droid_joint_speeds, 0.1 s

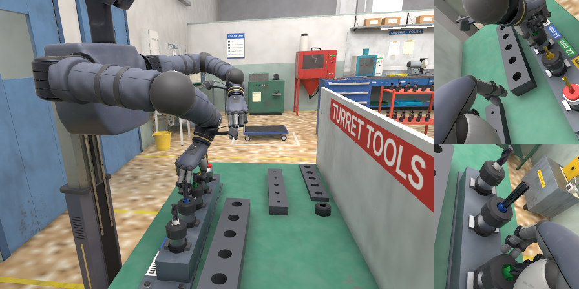R joints 85 11 -112 105 96 -102 -153, 358 -82 120, 0 0 -100, -37 -93 0, 57, tips 15 11 124, 24 82 126, 6 82 126, -10 40 66, -22 39 60. L joints 101 69 -110 122 107 -46 -31, 417 189 229, 0 0 -100, -25 97 0, 96, tips 15 11 123, 23 -105 125, 6 -100 126, -10 -40 66, -21 -39 59. Torso joints 811. Base. Camera 646 -811 494, -27 92 -29, 96 27 -4

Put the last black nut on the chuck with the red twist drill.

[0.00, 0.00, 0.00, 0.00, 0.00, 0.00, 0.00, 0.42, 0.003, 0.019, 0.000, -0.005, -0.016, 0.000, 0.000, -0.019, 0.000, 0.000, 0.000, 0.000, 0.000, 0.000, 0.000, 0.01, 0.01, -0.01, 0.04, -0.10, 0.04, 0.09, 0.00, 0.000, -0.015, 0.005, 0.009, 0.026, 0.006, 0.000, 0.038, 0.003, 0.000, 0.000, 0.000, 0.000, 0.000, 0.000, 0.000, 0.000, 0.000, 0.00]
